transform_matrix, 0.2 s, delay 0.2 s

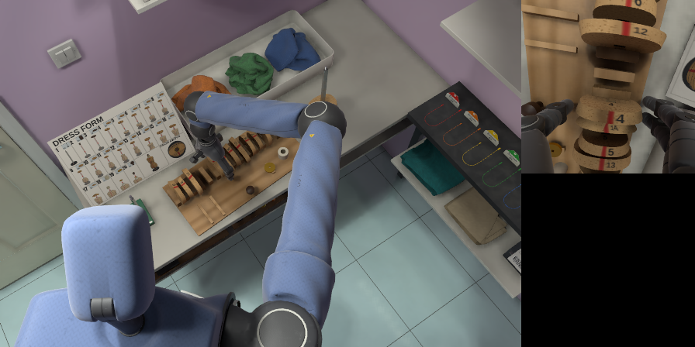R 756 103 57, 5 -4 -100, 63 78 0, 115, tips 0 -70 177, 15 68 178, -15 68 178. Base. Camera -58 -271 1668, 44 12 -89, 16 -99 -5
matrix: -0.775 0.630 0.045 0.756 0.629 0.776 -0.039 0.103 -0.059 -0.002 -0.998 0.057; gripper: 0.115; thumb: 0.000 -0.070 0.177; index: 0.015 0.068 0.178; middle: -0.015 0.068 0.178
base: 0.000 0.000 0.000

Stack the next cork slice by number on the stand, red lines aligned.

matrix: -0.775 0.630 0.047 0.755 0.629 0.777 -0.037 0.104 -0.060 0.001 -0.998 0.058; gripper: 0.112; thumb: 0.000 -0.065 0.177; index: 0.015 0.064 0.178; middle: -0.015 0.065 0.178
